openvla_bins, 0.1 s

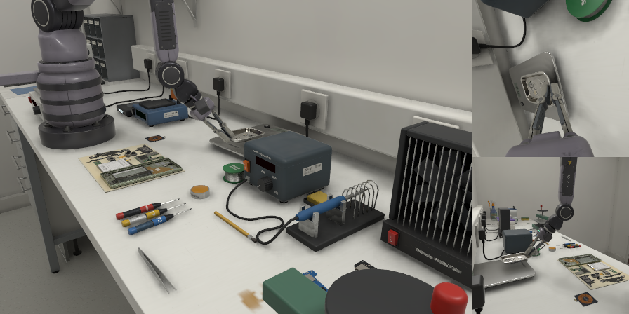R -24 -55 973, 62 65 43, -61 75 -25, 2. Camera 368, -2 -93 -37

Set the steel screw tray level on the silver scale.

133 127 136 128 128 128 1
